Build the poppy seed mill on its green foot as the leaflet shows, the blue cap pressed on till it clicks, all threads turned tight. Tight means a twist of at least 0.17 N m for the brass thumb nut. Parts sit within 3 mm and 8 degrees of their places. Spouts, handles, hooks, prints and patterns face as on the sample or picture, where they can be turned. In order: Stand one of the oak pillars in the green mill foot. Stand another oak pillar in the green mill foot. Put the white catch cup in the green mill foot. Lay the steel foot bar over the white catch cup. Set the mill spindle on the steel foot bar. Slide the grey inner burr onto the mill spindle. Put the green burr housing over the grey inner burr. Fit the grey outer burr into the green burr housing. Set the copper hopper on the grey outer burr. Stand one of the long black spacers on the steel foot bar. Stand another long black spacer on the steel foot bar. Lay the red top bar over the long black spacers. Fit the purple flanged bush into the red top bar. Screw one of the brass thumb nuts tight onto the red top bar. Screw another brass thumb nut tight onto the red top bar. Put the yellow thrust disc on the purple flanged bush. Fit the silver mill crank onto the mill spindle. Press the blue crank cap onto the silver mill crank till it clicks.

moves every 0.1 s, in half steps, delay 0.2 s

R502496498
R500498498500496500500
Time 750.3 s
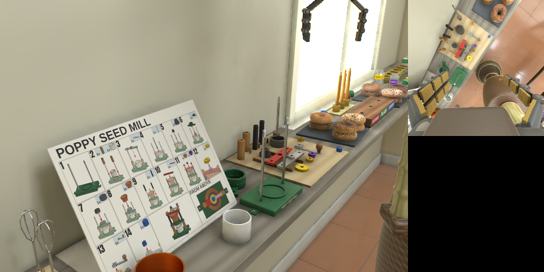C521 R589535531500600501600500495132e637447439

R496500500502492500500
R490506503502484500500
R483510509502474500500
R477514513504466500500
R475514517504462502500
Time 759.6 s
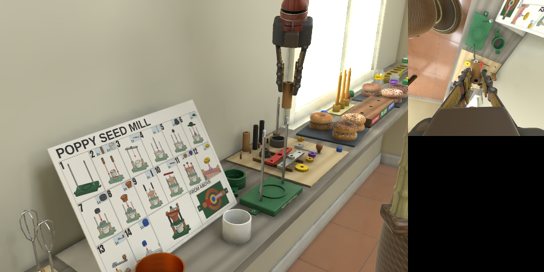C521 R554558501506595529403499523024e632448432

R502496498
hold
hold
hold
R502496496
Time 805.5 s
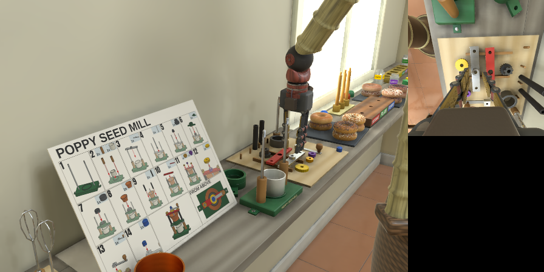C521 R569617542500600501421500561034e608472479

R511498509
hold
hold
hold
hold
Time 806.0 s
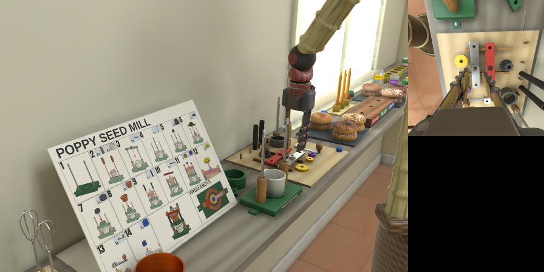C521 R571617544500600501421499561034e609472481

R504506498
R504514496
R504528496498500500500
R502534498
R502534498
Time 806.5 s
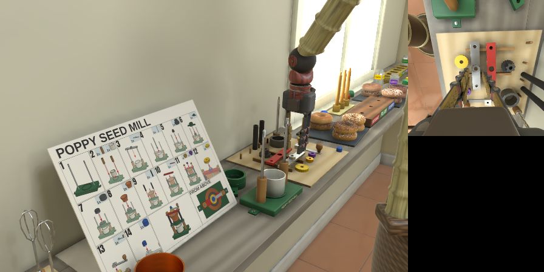C521 R572622544500600500421500561034e608474482

R502524496502500500483
R502512496
R502504496
R502498498500500500500
hold
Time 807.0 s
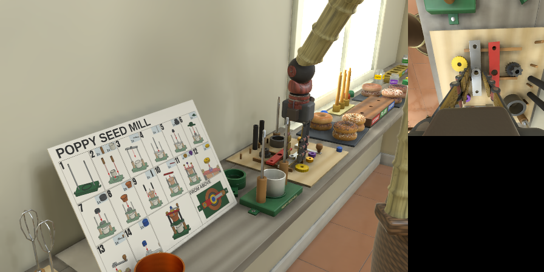C521 R572627543500600500421500561032e606477485

hold
hold
hold
R502484498
R502470498
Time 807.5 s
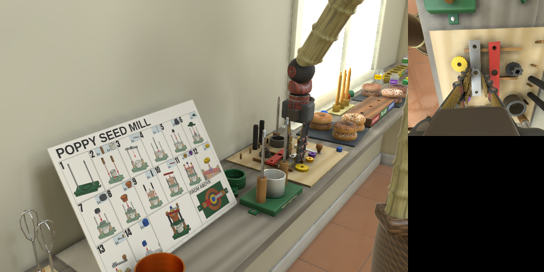C521 R572627543500600500421500561025e606477485

R500442500
R502420498
R502404498
R502402498
R500400498
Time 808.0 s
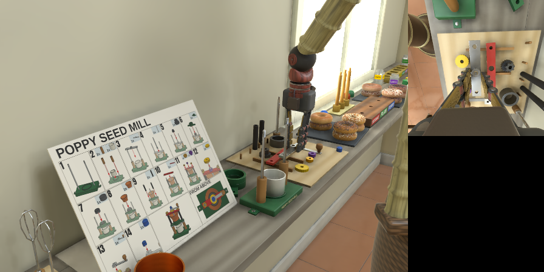C521 R572613543500600501421500561025e610470478

R496400494
R489396477
R480394459
R472398436
R465410422
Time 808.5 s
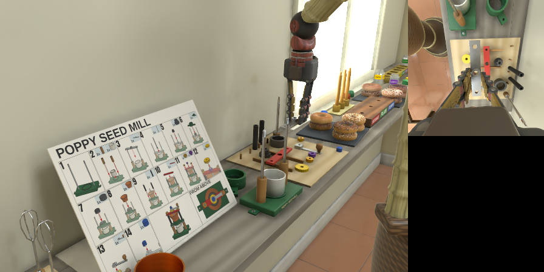C521 R569586538500600501421499561025e616460465

R461436415
R461456415498502500500
R461472415
R461476415
R461478413
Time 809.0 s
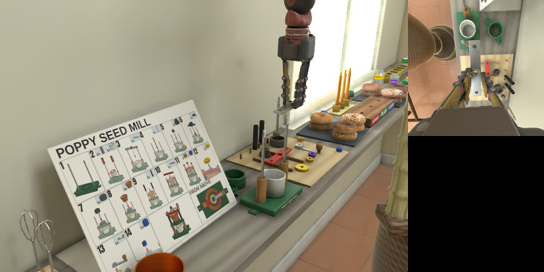C521 R560574519500600501421500562025e620453450

R463476414
R463478416
R463482420498502502500
R470494434
R479502451
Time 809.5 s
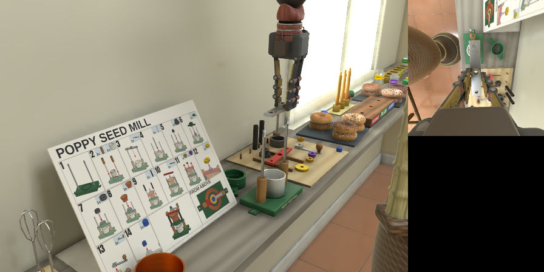C521 R549569497500600501422500562025e623451440

R490504473
hold
hold
hold
hold
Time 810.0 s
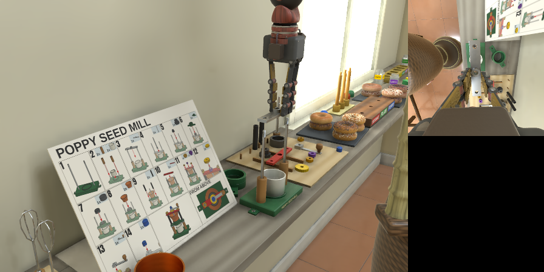C521 R547570492500600500422500562025e622451439

R500504496
R500514494
R500522494
R502522496500498500500
R502518498
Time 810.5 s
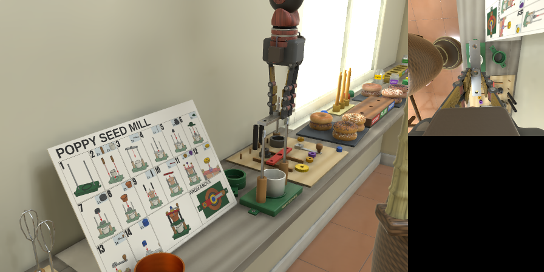C521 R546573492500600500422500562025e621451440

R504514498
hold
hold
hold
hold
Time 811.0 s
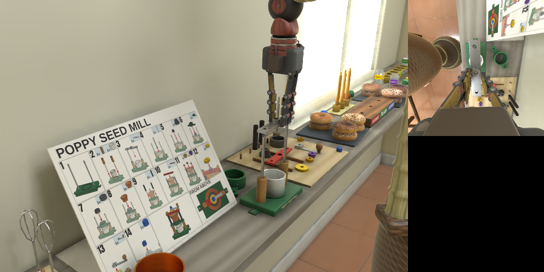C521 R547577492500600500421500562025e620452441

hold
R500510498
R502530498
R502558496
R502576498
R502588496
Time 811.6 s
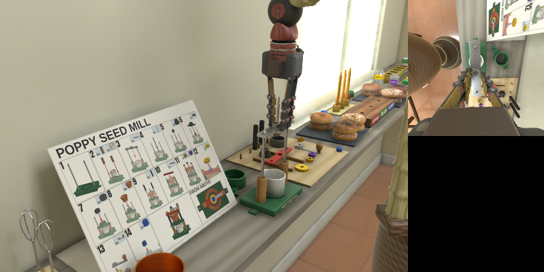C521 R547584492500600500421500562025e617454443

R502588498
R504582496
R504570496
R502546498
R502524498
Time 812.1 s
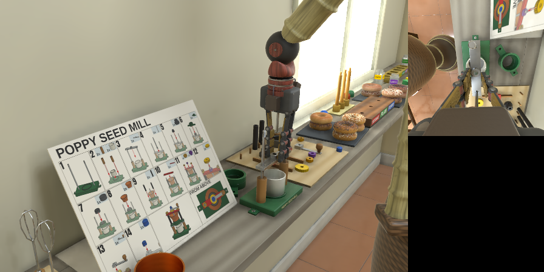C521 R547606492500600500421501562025e606461450

R502506498
hold
hold
hold
hold
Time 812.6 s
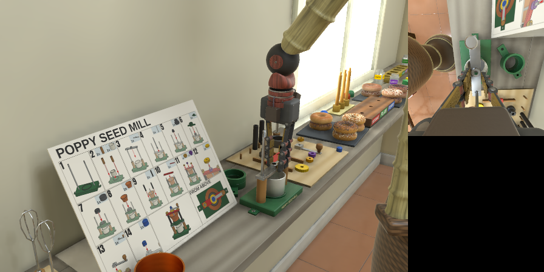C521 R547610492500600500421500562025e604462452

R502500498500500500510
R502500498500500500508
hold
hold
hold
hold
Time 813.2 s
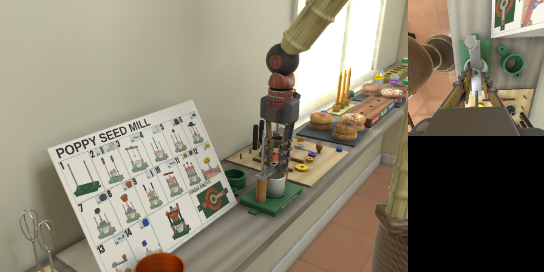C521 R547610492500600500421500562028e604462452

hold
hold
R502490496
R502478498
R502454498
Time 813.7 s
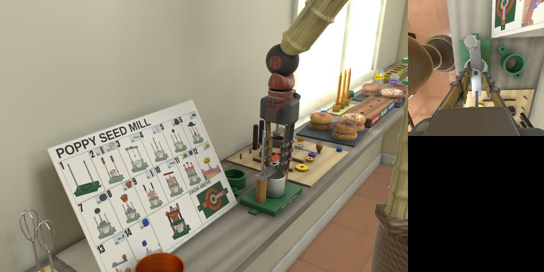C521 R547610492500600500421500562033e604462452

R502428498
R500408498
R502400498
R502398502500502500490
R503398510
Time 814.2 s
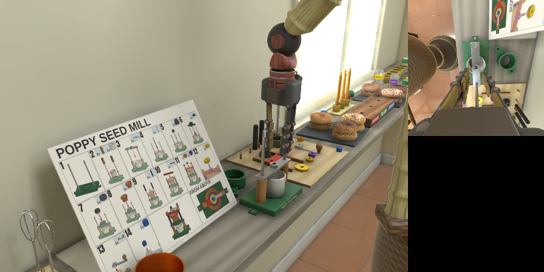C521 R547592492500600500421500562033e613456445

R506402528500508500500
R509408553498514500500
R515426575498520500500
R519448589498522500500
R520474595498524502500
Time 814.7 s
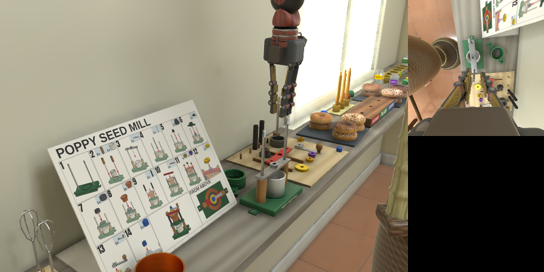C521 R548569501499600499427500569023e621451443

R520494597500524502500
R520504595500524502500
R522508596500526502500
R522508596500526502500
R522508596502524502500
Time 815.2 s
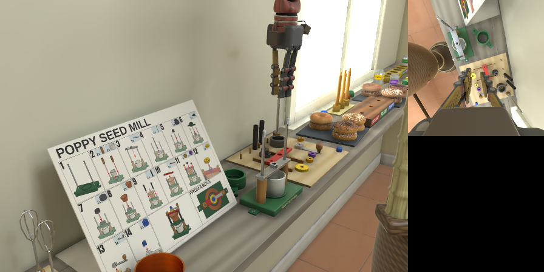C521 R554568529497600497445501584023e617455455

R520508595502524502500
R520510595502524502500
R520508595500526502500
R520508595502526502500
R522508596502524502500
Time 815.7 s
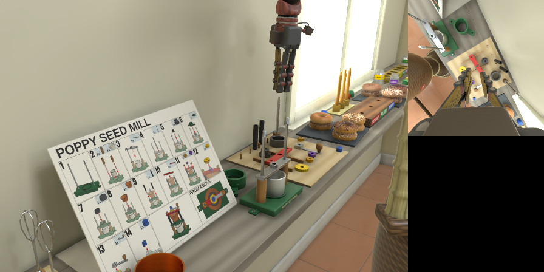C521 R558570554494600497465501594023e614461471

R522508594502524502500
R522508596502524502500
R520506595502524502500
R520508595502524504500
R520508595502526504500
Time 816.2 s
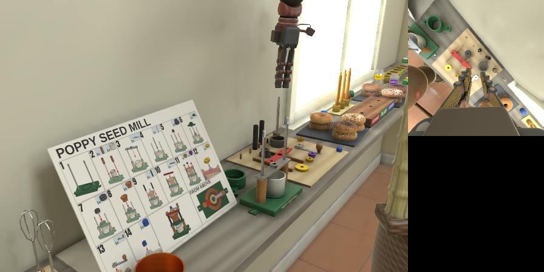C521 R563573576493600498483501599023e612471487

R521516589502524502500
R517530579502520502500
R514540559502516502500
R510544535502510502500
R505532512
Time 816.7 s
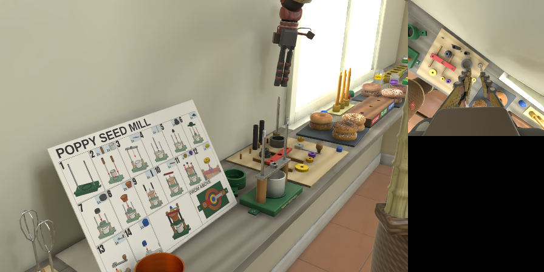C521 R567580598490600499502501600023e611484503

R502514500
hold
hold
hold
R502510498
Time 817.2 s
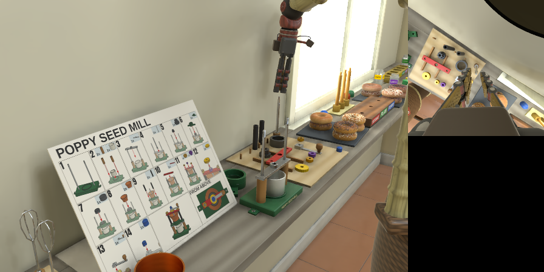C521 R567584600490599501504500600023e611486505

R502524496
R504548496
R504566498502502500500
R504578496
R502580496
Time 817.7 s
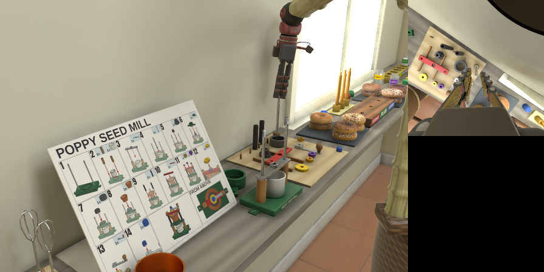C521 R568596600490599501505500600023e611489507

R502576496
R502570496
R502552496
R502532498502500500476
R502516496
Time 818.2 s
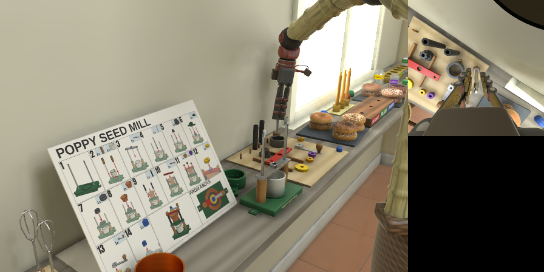C521 R568613600490599501505500600023e609497511

R502506496
hold
hold
hold
hold
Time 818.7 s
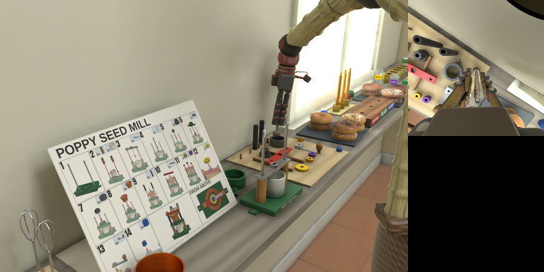C521 R568616600490599502505499600016e609498511

hold
hold
hold
R502488496
R502478496
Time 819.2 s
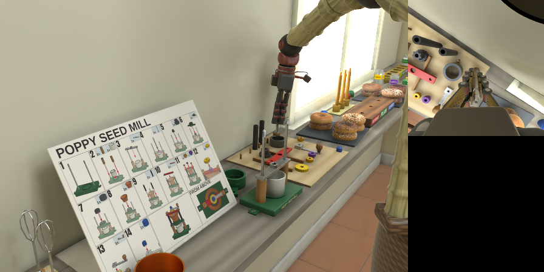C521 R568616600490599502505498600008e609497511

R502460496
R502446494
R499436480
R494432462
R488436433500502500500
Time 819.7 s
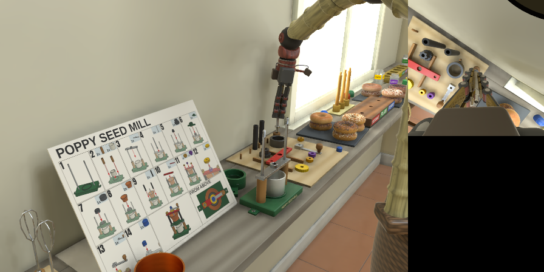C521 R568607599490599502505499600007e609492508

R483444411
R480452395498502498500
R480456393498502500500
R479460391498502500500
R479460391498502500500
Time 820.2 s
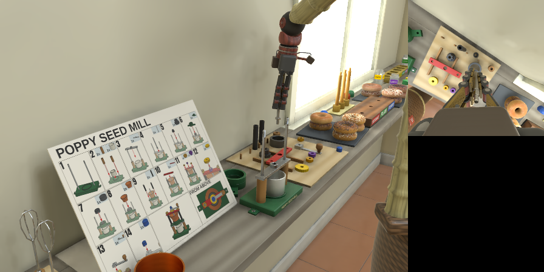C521 R563594577490600502506498600007e610476491

R481458391498502500500
R481458391498502500500
R479458391498502500500
R479460389498504500500
R479458389
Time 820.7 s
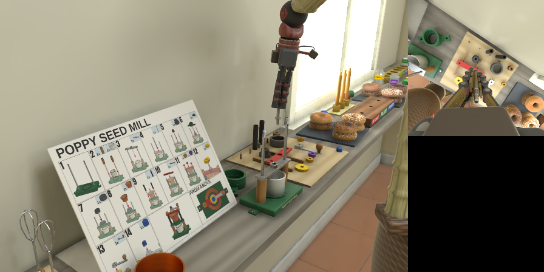C521 R558584550490600503508498600007e613463471

R479458391
R478458392498502500500
R479458391
R479458391498502500500
R479460391498502502500
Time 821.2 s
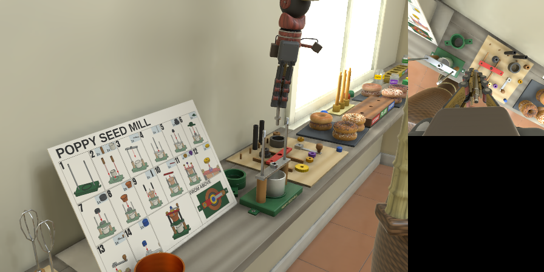C521 R551574520491600503511498599007e619454451

R479470391498502502500
R478486392498502500500
R482520403498502500500
R485550421
R491570447
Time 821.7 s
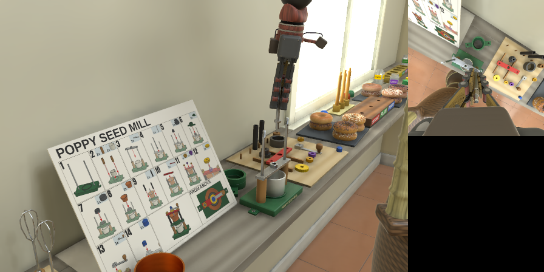C521 R546573494491600503513498599007e625451438

R496568474
R501544490
hold
R502496498
R502496496
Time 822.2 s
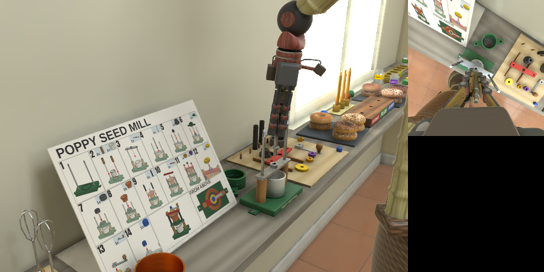C521 R545585489490600502513499599007e621453440

hold
hold
hold
R502496500
hold
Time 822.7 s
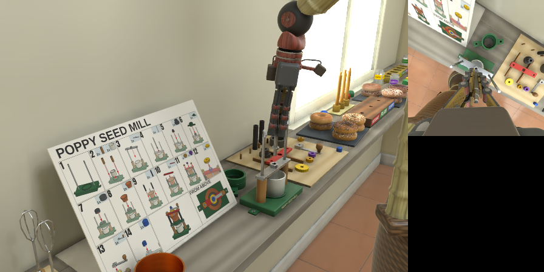C521 R545585489490599502513499599007e621453440

hold
hold
R500502498502496500500
R500510498502492502500
R500518498502486502500
R502522498502484502500
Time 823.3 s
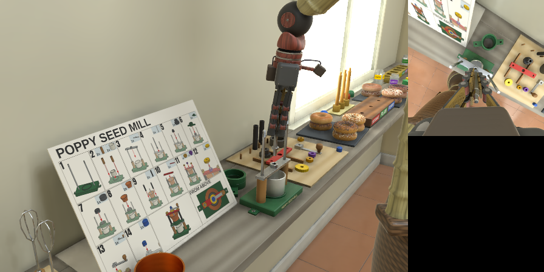C521 R545586489490599503510498599007e621453440

R502520498
R502516496500496502500
R502510496500498500500
R502508498
hold
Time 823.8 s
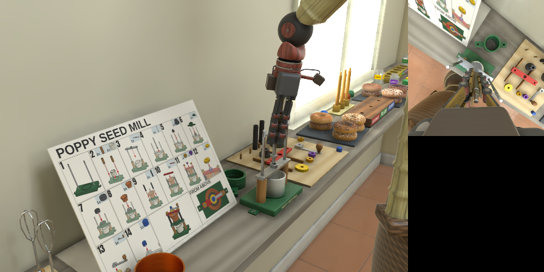C521 R544591489488599503502498600007e618455442

hold
R504502498
R504498496
R506494496
R506492496
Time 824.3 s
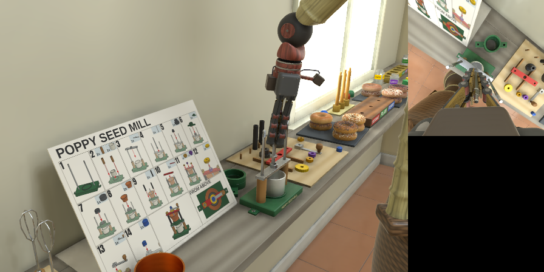C521 R544591490489599502502498600007e618455442

R504494498
R502500498
R502504498
R502506498
hold
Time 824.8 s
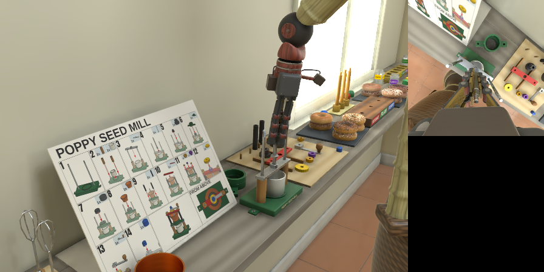C521 R545591489489599502502498600007e618455442

hold
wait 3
R502496496
hold
hold
hold
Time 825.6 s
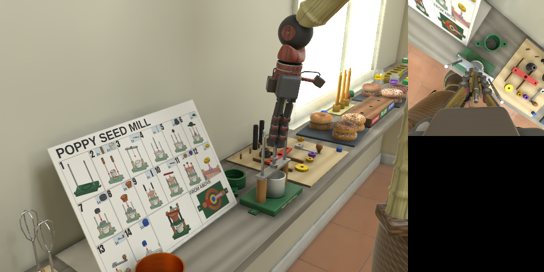C521 R545592489489599503502498600007e618455442

R504498498
R504502498
R504508498
R502514498
R502514498
R502512498
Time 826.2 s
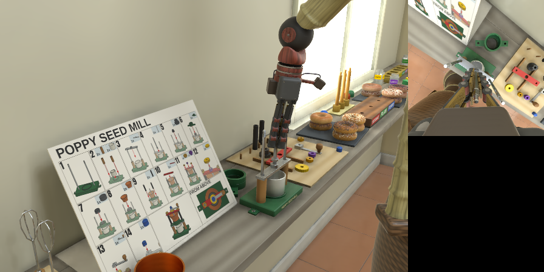C521 R545594489489599502502498600007e617455443

hold
R504500498
hold
hold
R502500498500500500510
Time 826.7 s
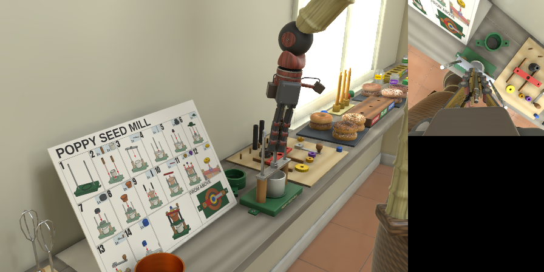C521 R545596489489599502502498600007e616456443

hold
hold
hold
hold
R502498496
